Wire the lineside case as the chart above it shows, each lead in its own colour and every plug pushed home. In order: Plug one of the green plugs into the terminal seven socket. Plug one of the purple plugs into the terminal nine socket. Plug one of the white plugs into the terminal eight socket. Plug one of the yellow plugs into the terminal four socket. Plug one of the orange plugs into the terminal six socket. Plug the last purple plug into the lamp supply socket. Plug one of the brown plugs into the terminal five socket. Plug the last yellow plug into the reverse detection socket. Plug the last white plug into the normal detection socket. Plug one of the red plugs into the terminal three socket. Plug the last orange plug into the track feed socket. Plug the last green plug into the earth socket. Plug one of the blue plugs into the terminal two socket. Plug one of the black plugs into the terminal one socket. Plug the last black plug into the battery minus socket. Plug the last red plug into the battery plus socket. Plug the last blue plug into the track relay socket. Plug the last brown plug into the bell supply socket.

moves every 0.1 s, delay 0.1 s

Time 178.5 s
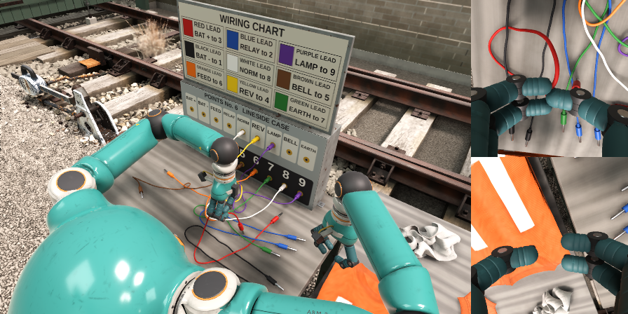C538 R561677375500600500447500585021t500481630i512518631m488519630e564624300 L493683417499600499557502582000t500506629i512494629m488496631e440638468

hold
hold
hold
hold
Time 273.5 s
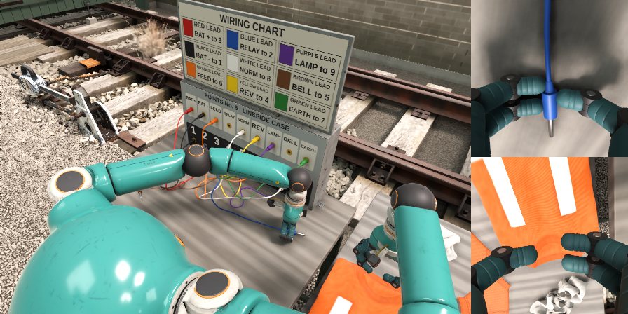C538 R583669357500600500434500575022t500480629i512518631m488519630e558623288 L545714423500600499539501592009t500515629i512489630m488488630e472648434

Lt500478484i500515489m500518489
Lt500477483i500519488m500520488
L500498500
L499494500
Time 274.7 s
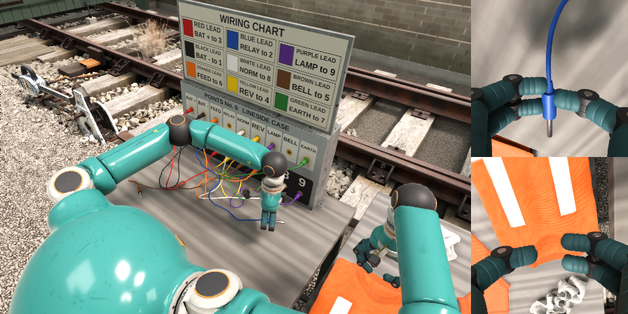C538 R583669357500600500434500575022t500480629i512518631m488519630e558623288 L524695419501600499515500599005t500512628i512491630m488489630e457633454

L455469517500484501500e461475524
L456471521499485501500
L458472525499485501500
L460475529500485501500
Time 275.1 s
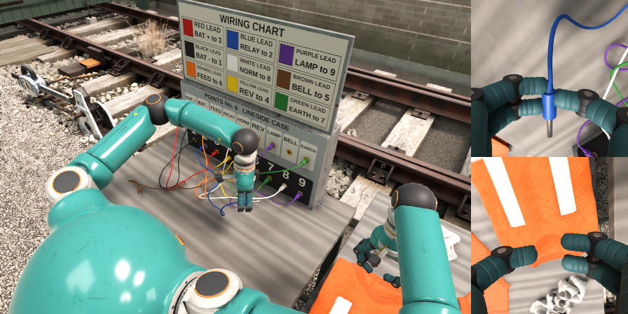C538 R583669357500600500434500575022t500480629i512518631m488519630e558623288 L504681426501600500491501600005t500512628i512491630m488489630e439622465

L462476534500485501500
L464478537500484501500
L468480540500484501500
L473483544500484501500
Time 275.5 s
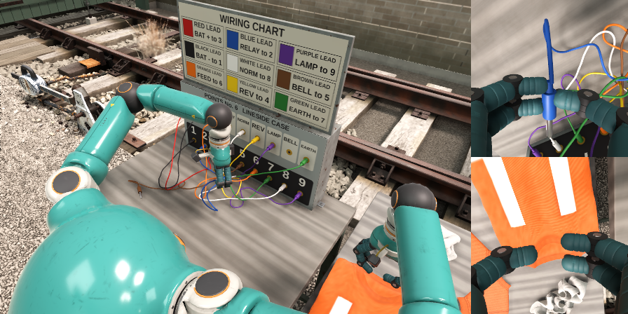C538 R583669357500600500434500575022t500480629i512518631m488519630e558623288 L487670440501600500468501595005t500512628i512491630m488489630e419617472

L478486548500484501500
L483489551500483501500
L491493553501483501500
L499496554501483500500
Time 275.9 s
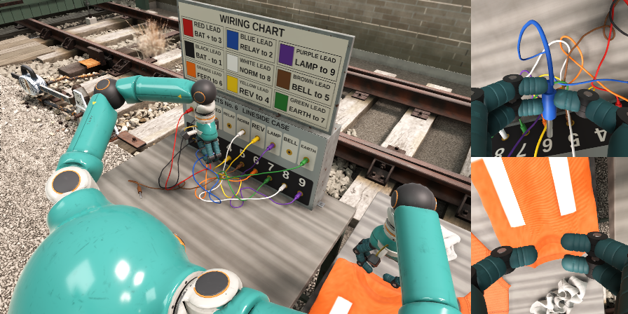C538 R583669357500600500434500575022t500480629i512518631m488519630e558623288 L477664461501600499445501583005t500512628i512491630m488489630e404617474

L509500553501483500500
L516504551501484500500e521501499
L518505539501489500500e522501498
L517504526501494500500
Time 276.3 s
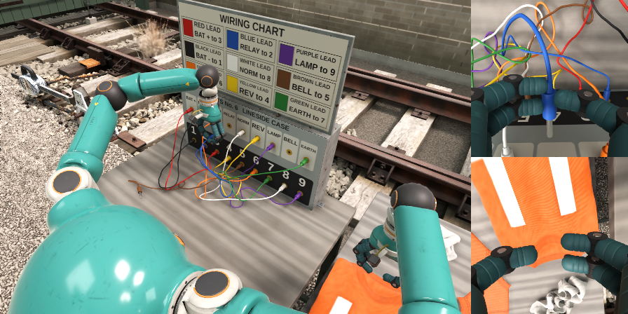C538 R583670358500600500433500575022t500480629i512518631m488519630e558623288 L481664487500600499424501565005t500512628i512491630m488489630e409619474

L510502513501497500500
hold
hold
L501500499
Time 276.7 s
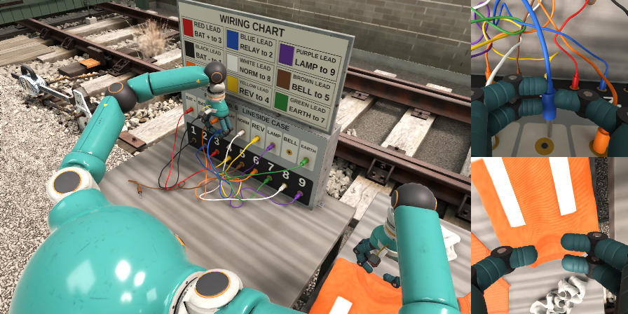C538 R583669358500600500434500575022t500480629i512518631m488519630e558623288 L484665492500600500421500562005t500512628i512491630m488489630e412619474

L502500500
L504499504500504500500
L507498507500508500500
L508500508
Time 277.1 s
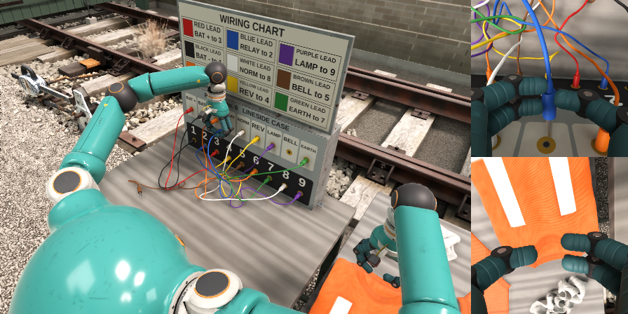C538 R583669357500600500434500575022t500480629i512518631m488519630e558623288 L485664493500600500424500565005t500512628i512491630m488489630e415620474

L507503509
L507502510502500498500
L508499510504500496500
L509499511506500496500
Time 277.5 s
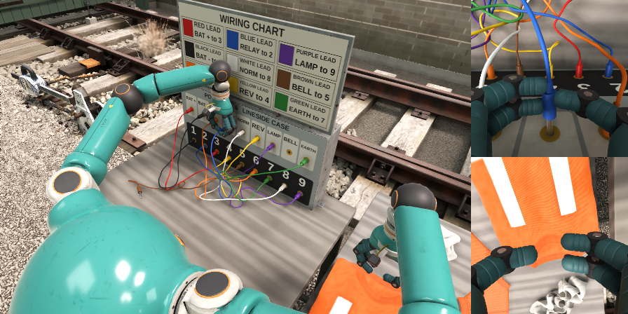C538 R583669358500600500434500575022t500480629i512518631m488519630e558623288 L488665497502600502426500567005t500512628i512491630m488489630e417620473

L510499513507500495500
L510499512
L510499513502500498500
L508500509
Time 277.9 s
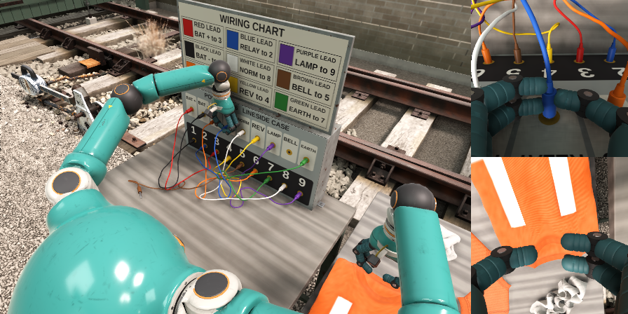C538 R582669357500600500433500575022t500480629i512518631m488519630e558623288 L491665501506599508426499567005t500512628i512491630m488489631e418621473

hold
L504499504
L501499501
L500499499500500500500
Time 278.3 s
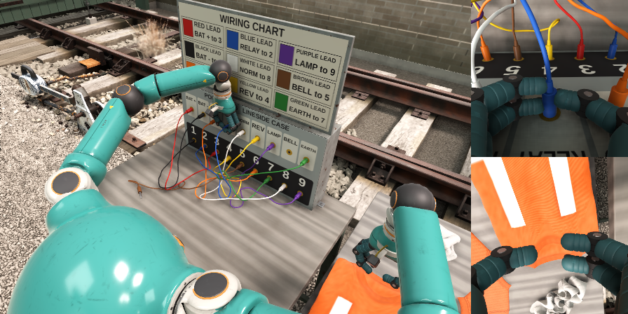C538 R582669357500600500433500575022t500480629i512518631m488519630e558623288 L492665501507599509426499567005t500512628i512491630m488489631e418621473

L499499498
L500499498499500500500
hold
hold
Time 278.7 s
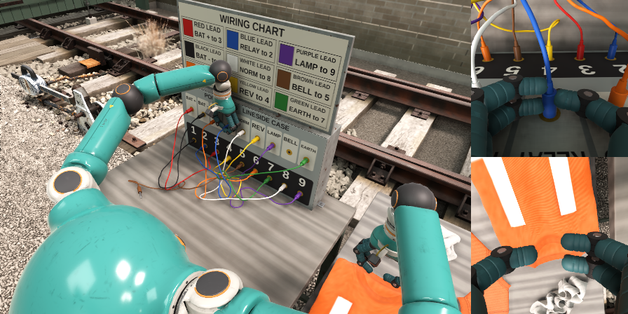C538 R583669358500600500434500575022t500480629i512518631m488519630e558623288 L492665501507599508426499567005t500512628i512491630m488489631e418620473

Lt500479485i500518489m500520487
Lt500489493i500508495m500510493
Lt500503500i500495500m500497498
Lt500508502i500491501m500493500
Lt500508502i500490501m500492500
Lt500507501i500493501m500494500
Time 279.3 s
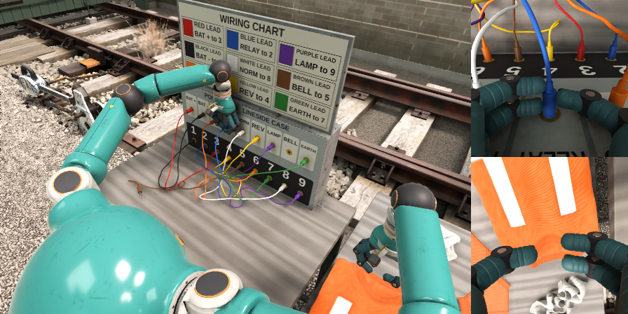C538 R583669358500600500434500575022t500480629i512518631m488519630e558623288 L492665501507599508426500567015t500517629i512485630m488485630e418620473

Lt500502500i500497500m500498500
hold
L499498500t500499500i500501500
L498494499
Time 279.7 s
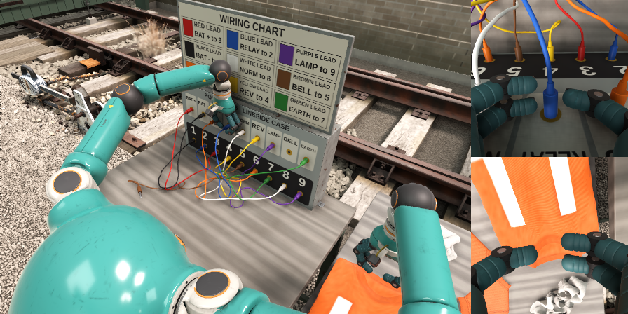C538 R583669357500600500434500575022t500480629i512518631m488519630e558623288 L491664501507599508426500567022t500521630i512481631m488481631e417620473

L496488495500503500500
L493481491500509501500
L486478485499515501500
L477481479499521501500
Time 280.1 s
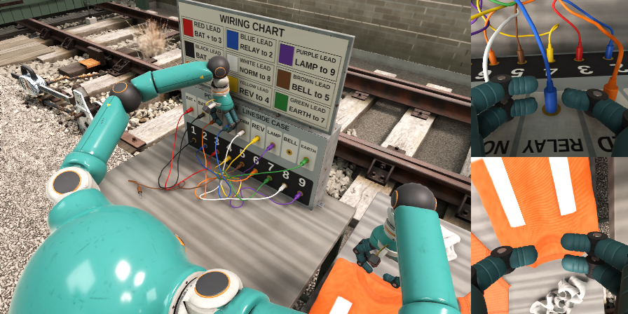C538 R583669357500600500434500575022t500480629i512518631m488519630e558623288 L489658498507600507433499574021t500520630i512482631m488481631e414617473

L468488474499525501500
L461497471499527501500
L456503471498527501500
L454506473498526502500
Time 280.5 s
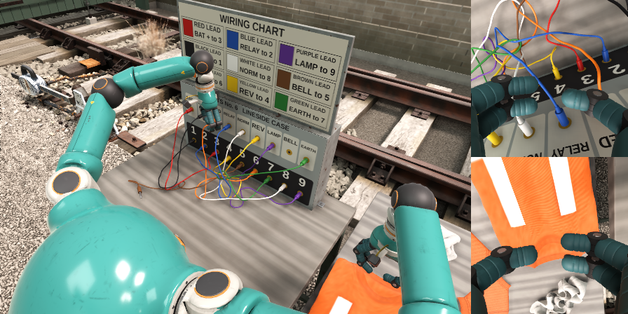C538 R583669357500600500433500575022t500480629i512518631m488519630e558623288 L476654487508600504460499592021t500520630i512482631m488481631e401616474

L454508475499526502500
L454511478499527502500
L454515481498527502500e454505490
L454519483498526502500
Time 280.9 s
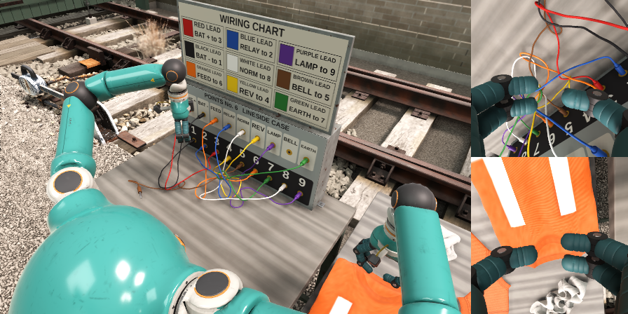C538 R583669357500600500434500575022t500480629i512518631m488519630e558623288 L453658475506600501505499600021t500520630i512482631m488481631e375619472

L454523485499526501500
L455527488500527501500
L457529491500527502500
L461531493500526502500
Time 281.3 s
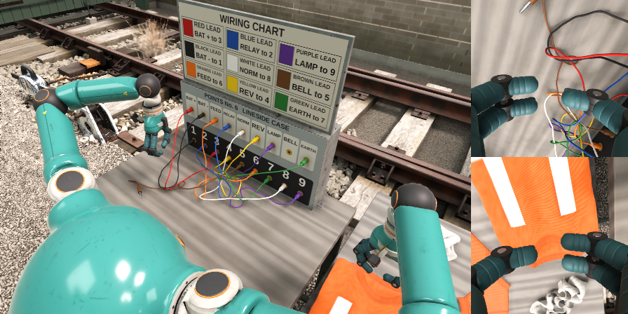C538 R583669357500600500434500575022t500480629i512518631m488519630e558623288 L436668470504600499540499592021t500520630i512482631m488481631e360622465

L464534495500526501500
L466539497500527501500
L471543499500527501500
L479545503501527501500
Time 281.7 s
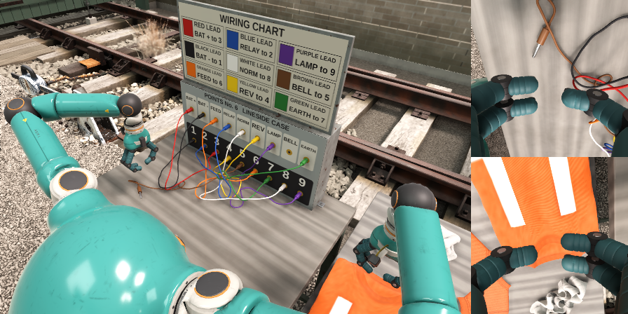C538 R583669357500600500434500575022t500480629i512518631m488519630e558623288 L417686467501600498576500565021t500520630i512482631m488481631e343624453

L487541504501523501500
L493533503501518501500
L497522502501512500500
hold
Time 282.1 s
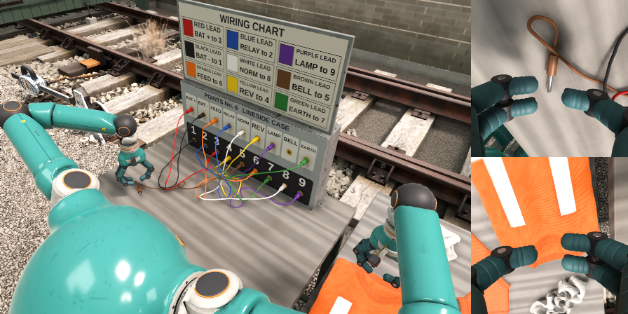C538 R583669357500600500434500575022t500480629i512518631m488519630e558623288 L412701469499600499592501539021t500520630i512482631m488481631e342625453

L500501500
hold
hold
L502507499500499500500
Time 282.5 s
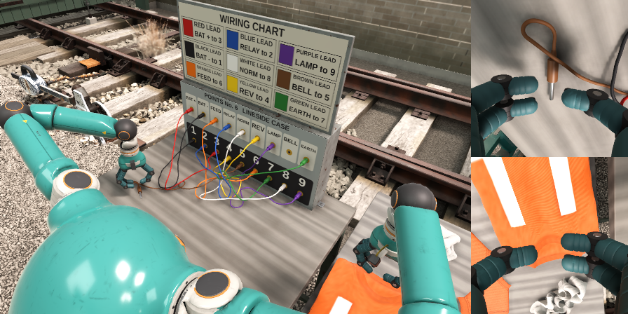C538 R583669357500600500434500575022t500480629i512518631m488519630e558623288 L412703469499600500594501535021t500520630i512482631m488481631e342625453

L505513498500498500500
L504516498
L503515499500499500500
L501513499
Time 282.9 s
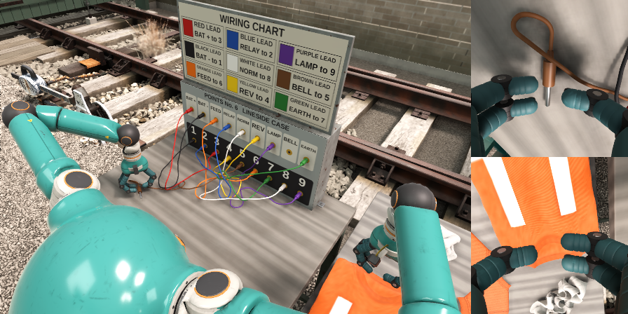C538 R583669358500600500434500575022t500480629i512518631m488519630e558623288 L414709468499600500593501537021t500520630i512482631m488481631e344626455

L500510501
L498506505
L496503510
L495501512
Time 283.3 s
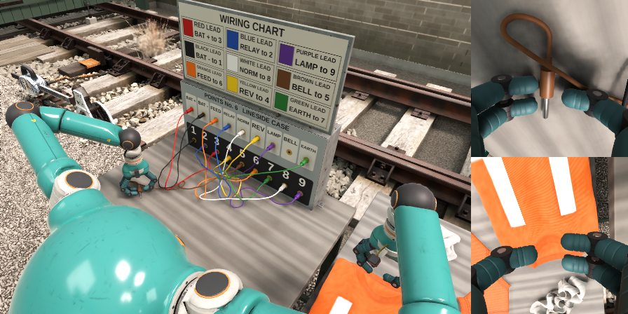C538 R583669357500600500434500575022t500480629i512518631m488519630e558623288 L413713470499600500593501537021t500520630i512482631m488481631e345627457

L495502511
L497503508
L498504504
L500504501
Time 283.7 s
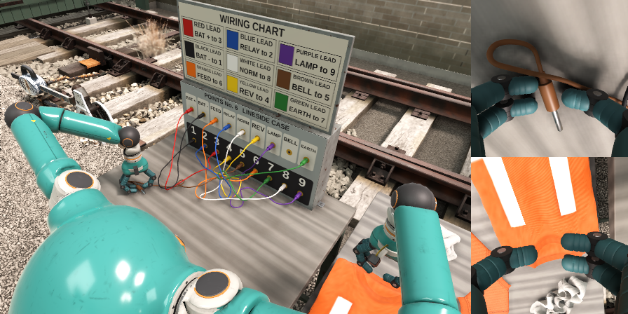C538 R583669357500600500434500575022t500480629i512518631m488519630e558623288 L411714474499600500593501537021t500520630i512482631m488481631e345627456

L501503499
hold
hold
hold
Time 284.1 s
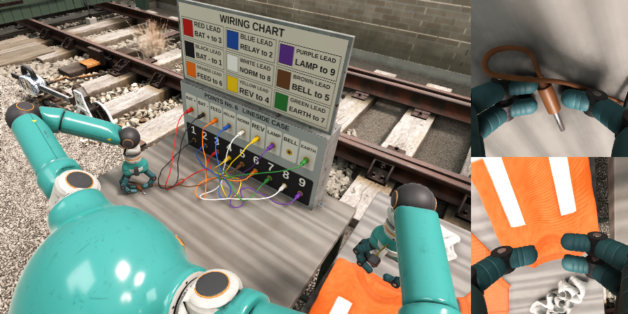C538 R583669357500600500434500575022t500480629i512518631m488519630e558623288 L412715474499600500593501537021t500519629i512482631m488481631e345627457

L499502501500494500500
L497503502500489501500
L497503502500492501500i500499500
Lt500497501i500504500m500504500
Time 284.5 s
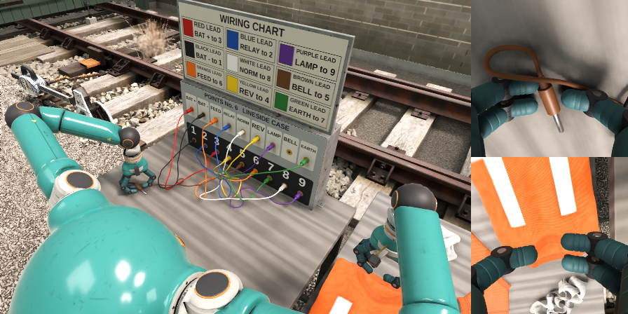C538 R583669357500600500434500575022t500480629i512518631m488519630e558623288 L411715474499600500589501546020t500519629i512482630m488482630e345627457

L499504501t500496501m500505500
hold
Lt500497501i500504501m500504501
Lt500497501i500499501m500504501
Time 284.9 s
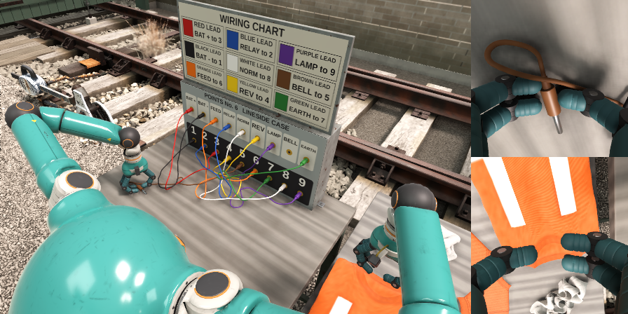C538 R583669357500600500434500575022t500480629i512518631m488519630e558623288 L411715475499600500588501547014t500516629i512485630m488486630e345627457

Lt500502501m500504501
Lm500505500
Lt500497499i500504499m500503499
Lt500487492i500511494m500510494
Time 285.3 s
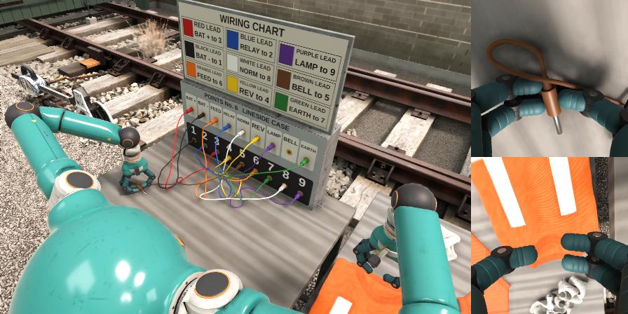C538 R583669357500600500433500575022t500480629i512518631m488519630e558623288 L411715474499600500588501547011t500516628i512486630m488490630e345627457

Lt500478485i500518489m500516489
L500502500t500477484i500520488m500519488
L500499500i500519489
L501496499
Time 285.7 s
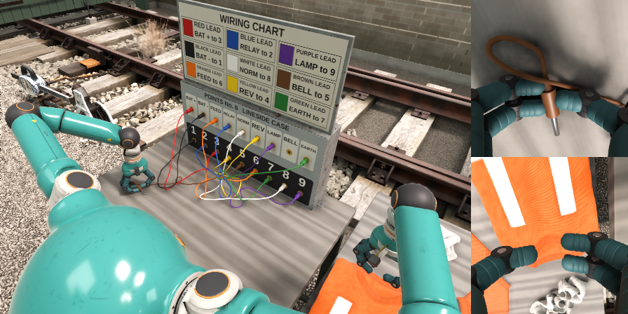C538 R583669357500600500434500575022t500480629i512518631m488519630e558623288 L411715474499600500588501547006t500512627i512488629m488490629e345628457

L506492492500502500500t500478484i500519489m500520488
L512489483500504500500t500480486i500518490m500518489
L520486474500503500500t500483489i500515492m500516491
L528483468499502500500t500484490m500515492
